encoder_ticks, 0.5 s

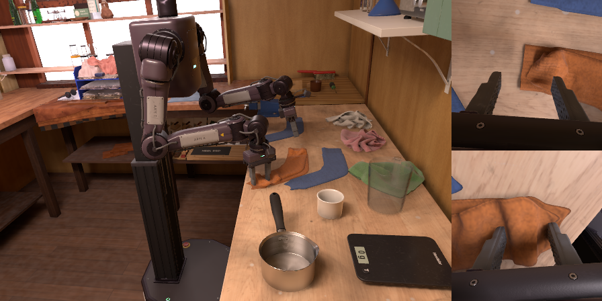R joints -14 7 -16 112 23 -97 51, 369 -179 895, 1 0 -100, -85 -53 -1, 50. L joints 9 2 -20 101 -2 -94 22, 514 105 970, 26 0 -97, 0 -100 0, 60. Torso joints 874. Base. Camera 414 -1257 1514, -14 90 -42, 99 12 -7
1894,2125,1870,3321,2312,945,2634,50,2145,2073,1825,3193,2020,979,2302,60,874,0,0,2048

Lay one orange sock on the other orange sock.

1913,2124,1860,3297,2311,944,2642,29,2146,2073,1825,3193,2020,979,2302,60,874,0,0,2048
